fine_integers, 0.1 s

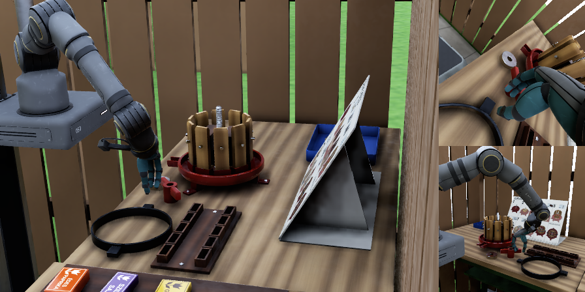R 432 -192 66, 0 -7 -100, 1 100 -7, 28, tips 12 19 105, 21 60 106, 6 59 105. Base. Camera 984 -1471 670, -27 90 -35, 96 27 -4
43227,-19198,6555,193,31384,-1112,2829,1246,1866,10486,2051,5969,10551,564,5940,10529,0,0,0

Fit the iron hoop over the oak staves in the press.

42533,-20294,4458,-519,31340,-1392,2824,1240,1878,10486,2048,5997,10562,561,5947,10526,-1,12,0
